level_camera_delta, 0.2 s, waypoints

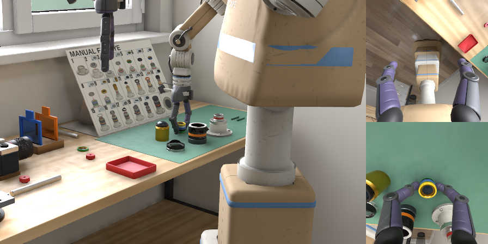R 8 530 1858, 0 100 0, 51 0 86, 33, tips 0 -24 146, 0 25 146. L -150 195 1186, 0 100 0, -5 0 100, 126, tips 0 75 146, 0 -74 147. Base. Camera 546, 1 26 96, 100 -3 0

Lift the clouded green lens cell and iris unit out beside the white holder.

R500500500500500500512t500494500i500506500 L500500500
